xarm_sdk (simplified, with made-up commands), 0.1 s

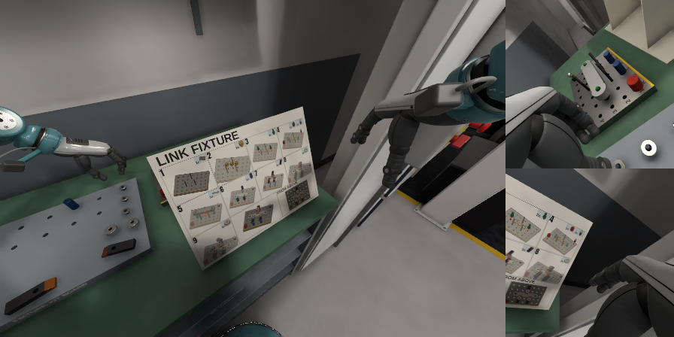R 406 -208 278, 0 0 -100, 100 0 0, 96, tips 15 -12 123, 21 106 124, 4 106 125. L 512 445 107, 1 -1 -100, -66 75 -1, 30, tips 15 -24 125, 21 -69 126, 4 -69 125. Base. Camera 162 2 476, 72 2 -69, 3 -100 0
right.set_servo_cartesian([405.5, -208.2, 278.0, -180.0, -0.1, 90.0])
right.set_gripper_position(850)
right.move_thumb(15.0, -12.0, 123.1)
right.move_index(21.2, 105.6, 124.3)
right.move_middle(4.0, 106.3, 125.3)
left.set_servo_cartesian([512.1, 445.0, 106.8, -179.4, 0.1, -138.8])
left.set_gripper_position(265)
left.move_thumb(14.8, -24.0, 124.7)
left.move_index(21.3, -69.0, 125.7)
left.move_middle(3.7, -68.9, 125.0)
base.move(0.0, 0.0, 0.0)

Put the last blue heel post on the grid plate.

right.set_servo_cartesian([405.4, -208.3, 278.0, -180.0, 0.0, 90.0])
left.set_servo_cartesian([484.7, 494.3, 102.8, -179.4, 0.1, -135.3])
left.set_gripper_position(267)
left.move_thumb(14.9, -23.8, 124.7)
left.move_index(21.2, -68.2, 125.6)
base.move(-0.1, 0.1, 0.0)
